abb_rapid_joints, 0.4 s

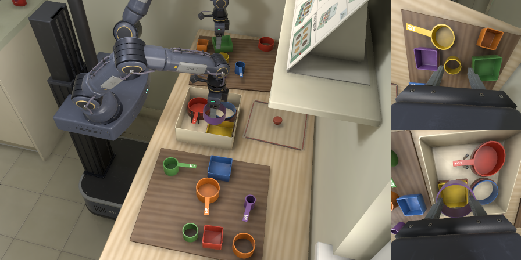R joints -9 42 14 81 -31 68 32, 527 -95 139, 0 0 -100, -4 100 0, 63. L joints 8 22 -13 96 -17 56 1, 444 374 124, 0 0 -100, -21 98 0, 59. Torso joints 533. Base. Camera 688 -1044 1143, -16 63 -76, 97 25 0
T_ROB_R: MoveAbsJ [-8.6,42.2,13.7,81.1,-30.5,67.9,31.6], vmax, fine, tool0;
T_ROB_R: g_MoveTo 63.2;
T_ROB_L: MoveAbsJ [7.9,22.2,-12.9,96.5,-16.9,55.8,1.4], vmax, fine, tool0;
T_ROB_L: g_MoveTo 58.9;
Set_torso [532.8];
Set_base [0.0,0.0,0.0];

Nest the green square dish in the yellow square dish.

T_ROB_R: MoveAbsJ [-16.0,50.9,15.0,70.8,-31.2,71.6,37.7], vmax, fine, tool0;
T_ROB_R: g_MoveTo 66.4;
T_ROB_L: MoveAbsJ [18.0,26.2,-15.1,85.6,-12.5,58.9,-6.7], vmax, fine, tool0;
Set_base [-0.1,-0.1,0.0];
